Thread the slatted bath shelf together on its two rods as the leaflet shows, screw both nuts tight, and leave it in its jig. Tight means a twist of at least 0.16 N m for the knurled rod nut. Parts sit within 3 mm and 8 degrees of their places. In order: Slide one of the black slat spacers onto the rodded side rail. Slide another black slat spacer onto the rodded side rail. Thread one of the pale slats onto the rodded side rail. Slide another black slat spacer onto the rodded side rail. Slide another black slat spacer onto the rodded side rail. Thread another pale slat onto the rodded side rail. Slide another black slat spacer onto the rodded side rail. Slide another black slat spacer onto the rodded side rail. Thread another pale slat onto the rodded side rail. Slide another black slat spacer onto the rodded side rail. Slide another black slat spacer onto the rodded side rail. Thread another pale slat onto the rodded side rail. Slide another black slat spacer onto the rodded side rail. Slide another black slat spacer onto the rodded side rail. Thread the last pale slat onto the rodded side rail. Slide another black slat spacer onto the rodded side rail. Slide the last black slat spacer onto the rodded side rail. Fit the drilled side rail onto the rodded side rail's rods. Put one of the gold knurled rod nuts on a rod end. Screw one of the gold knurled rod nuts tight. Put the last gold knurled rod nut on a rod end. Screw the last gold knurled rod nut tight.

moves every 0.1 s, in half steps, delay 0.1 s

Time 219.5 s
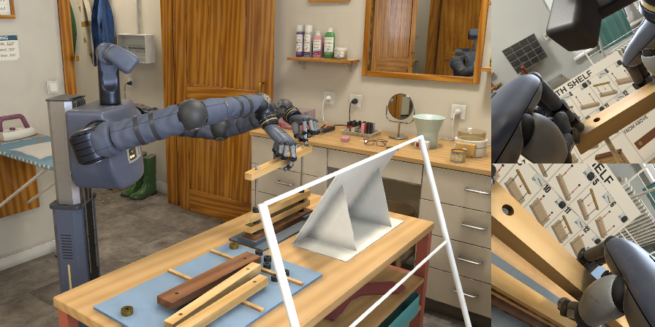C515 R531614671490599487577499436021t515529624i523564625m506565625r490541566l478539559e460565633 L553600698516580442453557567000t521456580i518455623m506456574r490460566l478461560e475605782

L501488498i499497501
L498522499
L499542502i500498501e493518508
L501512503
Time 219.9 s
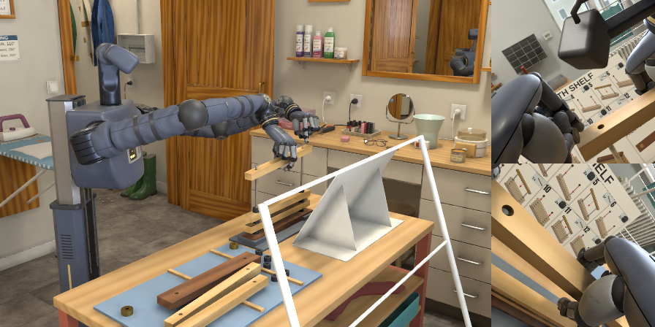C515 R531614670490599487577500436021t515529624i523564625m506565625r490541566l478539559e460565633 L553601697516580443453557567000t521456580i517454624m506456574r490460566l478461560e475606782

L500470500i500498501
Rm500499500 L499462497
Ri501500500m501498500 L498486499
L497524501
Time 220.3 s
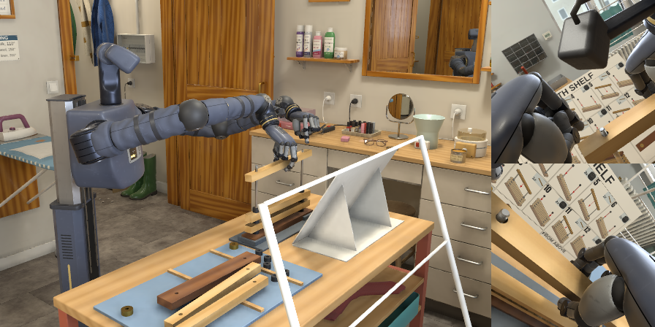C515 R531614670490599487577500436022t515529624i523565625m506566626r490541566l478539559e460565633 L554598697516580443453557567000t521456580i518453624m506456574r490460566l478461560e475604782

L499542502
L500512500
L500466500
Rm499498499 L498462499
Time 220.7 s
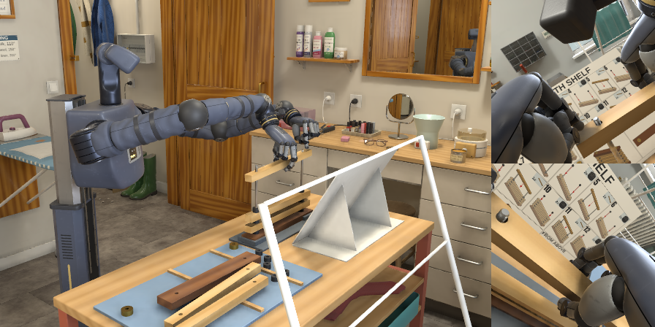C515 R531614671490599487577500436021t515528624i524565625m507565626r490541566l478539559e460565633 L554601698516580442453557567000t521456580i518453624m506456574r490460566l478461560e475605782

Ri499500500 L498488499
L500526500
L500542500
Rm500498499 L499512502
